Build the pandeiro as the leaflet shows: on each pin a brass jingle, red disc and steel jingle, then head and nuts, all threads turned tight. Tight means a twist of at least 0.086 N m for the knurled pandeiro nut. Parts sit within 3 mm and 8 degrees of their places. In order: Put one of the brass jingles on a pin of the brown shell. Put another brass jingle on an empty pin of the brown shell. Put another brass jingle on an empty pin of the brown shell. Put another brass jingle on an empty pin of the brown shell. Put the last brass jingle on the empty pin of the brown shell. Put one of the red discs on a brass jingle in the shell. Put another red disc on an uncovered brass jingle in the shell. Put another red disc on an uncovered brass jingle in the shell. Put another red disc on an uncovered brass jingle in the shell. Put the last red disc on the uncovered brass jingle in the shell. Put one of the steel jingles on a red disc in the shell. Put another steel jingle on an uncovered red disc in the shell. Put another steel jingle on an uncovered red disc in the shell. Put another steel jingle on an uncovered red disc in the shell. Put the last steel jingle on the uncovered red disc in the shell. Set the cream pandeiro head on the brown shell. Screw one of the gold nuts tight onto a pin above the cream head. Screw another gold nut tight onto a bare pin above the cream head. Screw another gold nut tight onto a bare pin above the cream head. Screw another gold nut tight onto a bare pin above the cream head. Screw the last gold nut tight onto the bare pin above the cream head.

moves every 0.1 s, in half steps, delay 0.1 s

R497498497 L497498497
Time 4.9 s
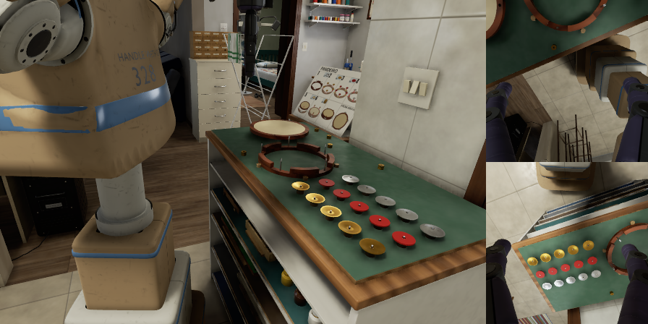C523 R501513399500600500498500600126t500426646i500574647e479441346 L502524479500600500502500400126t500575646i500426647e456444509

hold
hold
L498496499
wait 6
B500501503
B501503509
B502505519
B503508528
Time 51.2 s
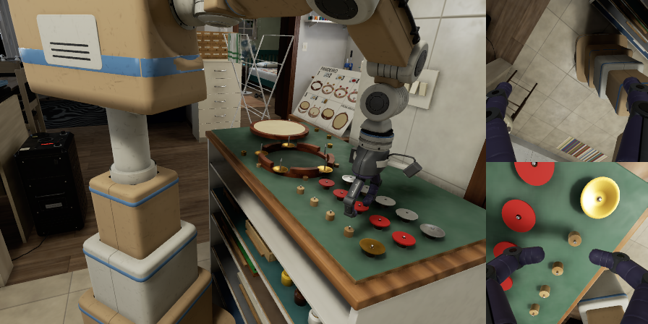C523 R562584375500600501429500429046t500468630i500531630e529481350 L381511541500600500588500453126t500575646i500426647e337423508

R509522424498502501500
R504528457
R500524485499502498500e502516501
R499510496e496512495
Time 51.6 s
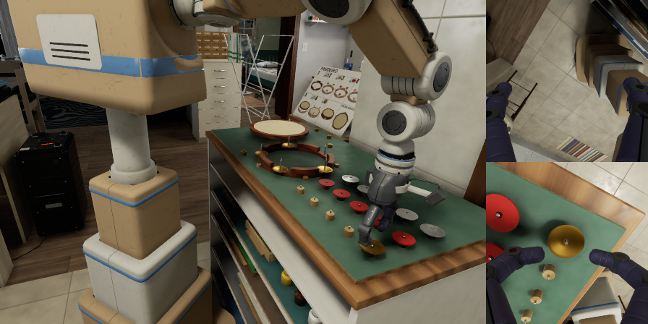C523 R564589362499600500428500430046t500468630i500531630e527481348 L381511541500600500588500453126t500575646i500426647e337423508

hold
hold
hold
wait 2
R497498503
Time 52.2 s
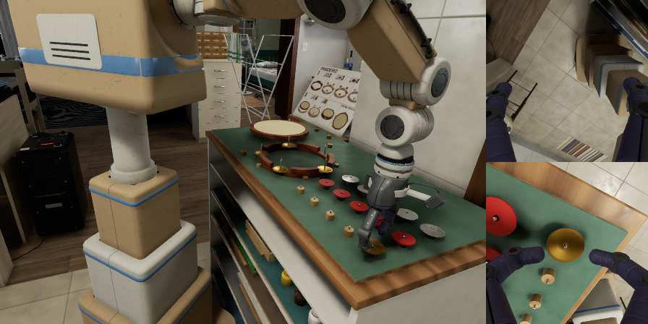C523 R564590362500600500428500431046t500468630i500531630e527482348 L381511541500600500588500453126t500575646i500426647e337422508

R497496505
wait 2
R498498499
hold
R498506499
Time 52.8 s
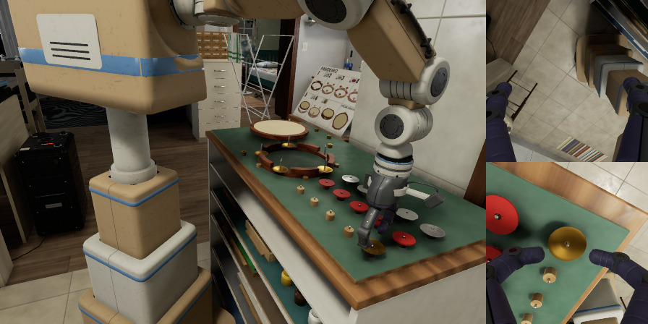C523 R564590362500600500428500431046t500468630i500531630e527482348 L381511541500600500588500453126t500575646i500426647e337422508

R498514499
R498518499500498500500
R496518499
R498512501
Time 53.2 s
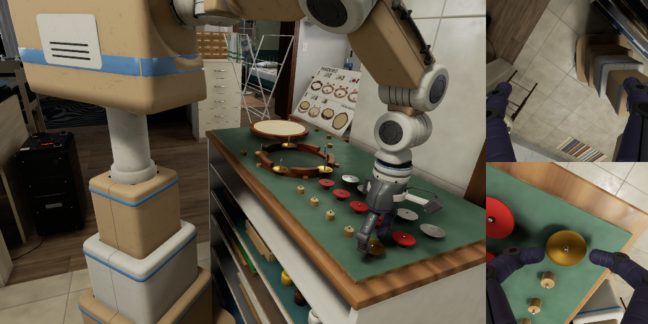C523 R564593362500600500428500430046t500468630i500531630e528484349 L381511541500600500588500453126t500575646i500426647e337422508

hold
hold
hold
R496496499500502500500t500503500i500495500
hold
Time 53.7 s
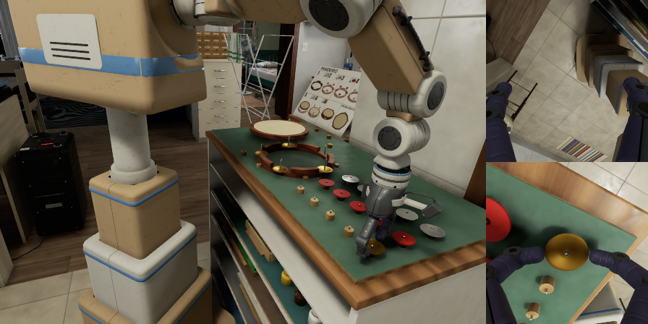C523 R564595362500600500429500430046t500468630i500531630e529484350 L381511541500600500588500453126t500575646i500426647e337422508

R496496501t500505500i500495500
Rt500506498i500494498
Ri500496498
R498496499t500504499i500496498
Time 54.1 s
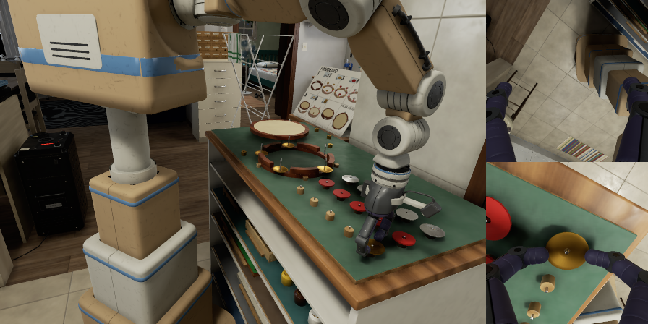C523 R564595363500600500428500431037t500473630i500527630e529484350 L381511541500600500588500453126t500575646i500426647e337422508

R498482499499500498500
R498466501i500495499
R498446513500502500500
R499436534500504500500e489478493
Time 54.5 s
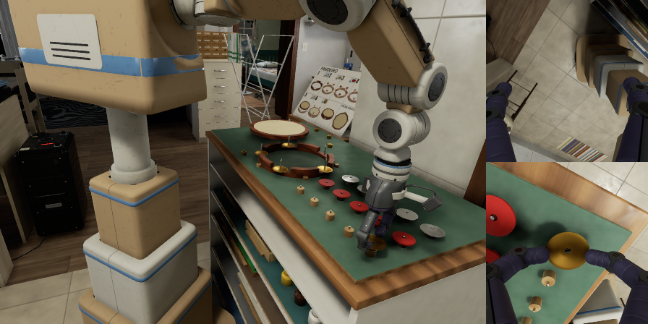C523 R564591363501600500428500431036t500474630i500527630e528483349 L381511541500600500588500453126t500575646i500426647e337422508

R501452568500506500500
R505478601500510500500
R507492623501512502500
R507496631501512502500
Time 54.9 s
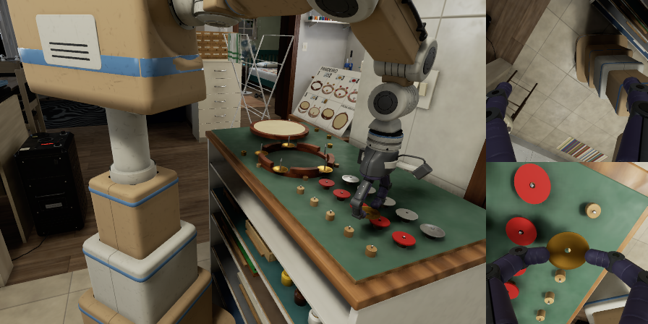C523 R565583378501600500424500435036t500474630i500527630e530480350 L381511541500600500588500453126t500575646i500426647e337422508

R507498636500512500500i500495498e567522572
R506498632500512500500e567522580
R506496632502514499500
R506496632502514499500
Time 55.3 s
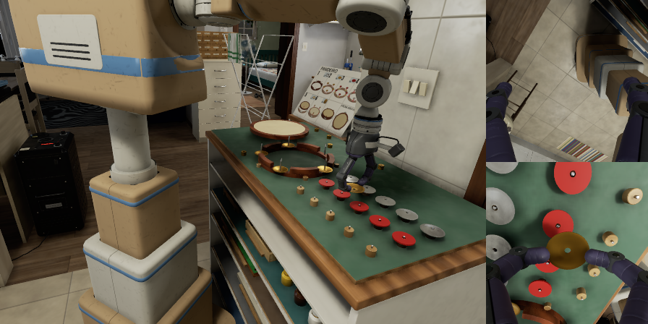C523 R567583405500600500419500441036t500474630i500527630e543484364 L381511542500600500588500453126t500575646i500426647e337423508

R506496634502514499500
R506496634500512500500
R506496632500512500500
R504498628502512499500
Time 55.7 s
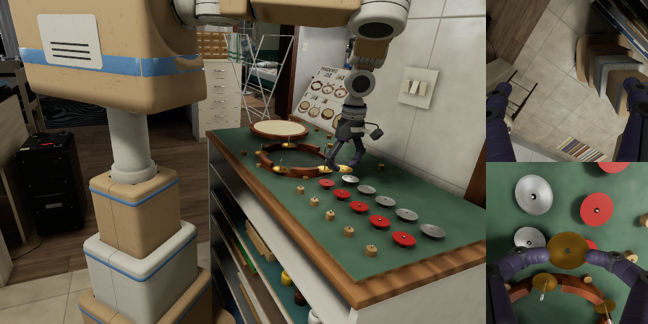C523 R569583433500600500414500449036t500474630i500527630e555486385 L381511542500600500588500453126t500575646i500426647e337422508

R506498632502514499500e515502627
R507496629500512500500e504506634
R507494631500512500500e490504636
R504496628502512499500e479510633
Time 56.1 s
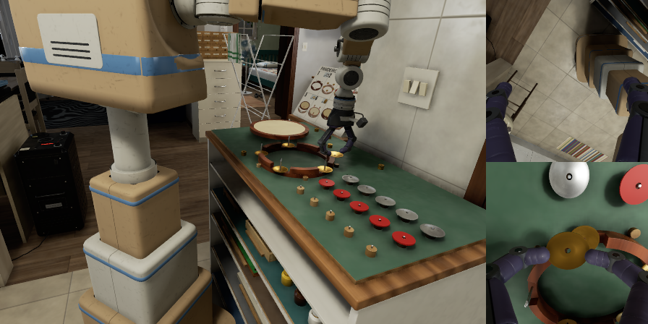C523 R571583463499600499409499458036t500474630i500527630e558488418 L381511542500600500588500453126t500575646i500426647e337422507

R504496626501512498500e466514637
R505498615501512498500e451518631
R504496584501508498500
R501494554501504498500
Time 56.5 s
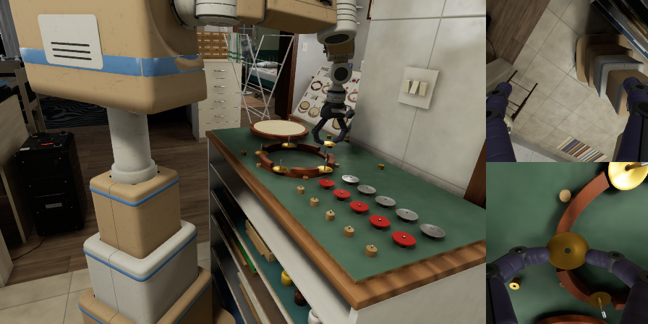C523 R573583484499600500406499465036t500474630i500527630e552490438 L381511542500600500588500453126t500575646i500426647e336423507

R499498523
R499498504
hold
hold
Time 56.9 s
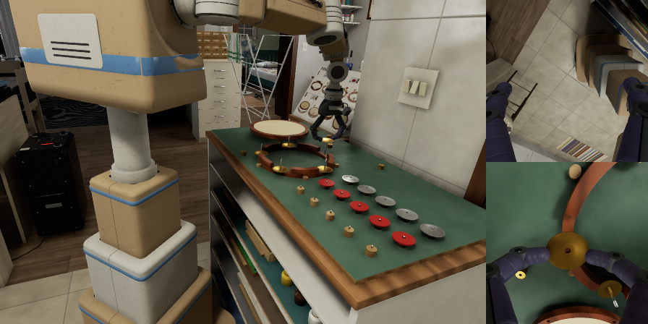C523 R573583490500600500406500466036t500474630i500527630e547491447 L381511542500600500588500453126t500575646i500426647e336422507

hold
R497496497500502500500
R497500497
R497506497
R497512497
